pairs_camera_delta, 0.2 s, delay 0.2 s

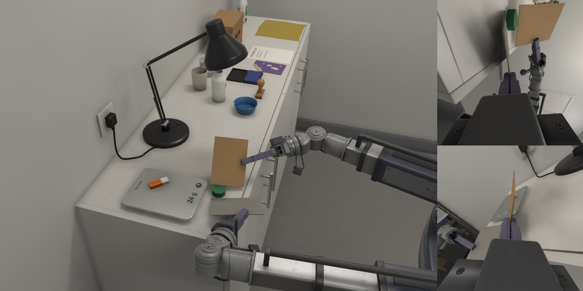R 81 49 1242, -95 30 -11, -9 7 99, 1. L 71 191 1115, 40 -29 87, 0 -95 -32, 1. Camera 1725, 0 -79 -62

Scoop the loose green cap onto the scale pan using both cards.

R: position x=+2 y=-1 z=+7 rotation rx=+0.6 ry=+0.3 rz=-0.6 grip=-1 | L: position x=+0 y=+0 z=+0 rotation rx=-0.1 ry=+0.0 rz=+0.0 grip=-1
